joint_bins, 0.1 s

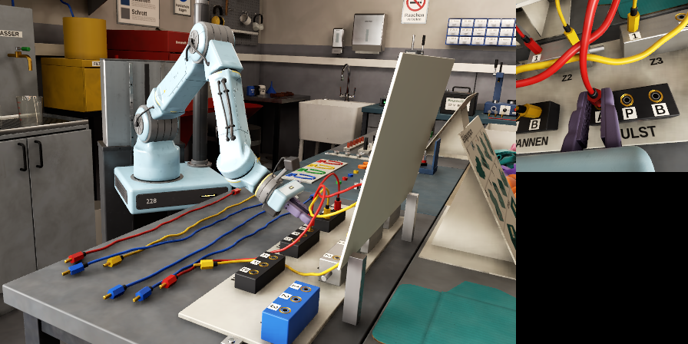R joints -11 48 -7 102 -33 -48 -139, 717 160 65, 72 52 -46, 59 -81 0, 13. Torso joints 522. Camera 1506 -349 393, -87 43 -24, 43 90 4

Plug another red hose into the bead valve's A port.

128 128 128 128 128 128 128 0 128
